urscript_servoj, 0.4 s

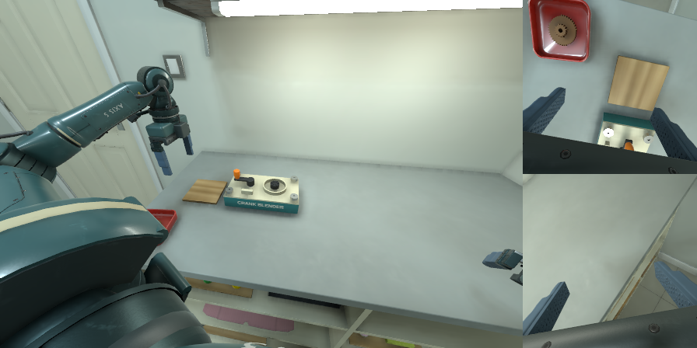R joints 92 52 -84 136 -129 99 -86, 451 -203 153, 69 -18 -70, -26 -96 -1, 110. L joints 89 98 -66 102 -85 112 -56, 305 532 182, 1 0 -100, 88 48 0, 110. Torso joints 331. Base. Head 39 34. Camera 99 55 438, 65 52 -56, 62 -78 0
servoj([1.6056, 0.9086, -1.4688, 2.3685, -2.2551, 1.7273, -1.5021]) # right
rq_move(0) # right
servoj([1.5554, 1.7075, -1.1570, 1.7834, -1.4780, 1.9541, -0.9729]) # left
rq_move(1) # left
set_torso([0.331])
set_base([0.000, 0.000, 0.0000])
set_head([0.6729, 0.5889])

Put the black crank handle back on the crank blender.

halt
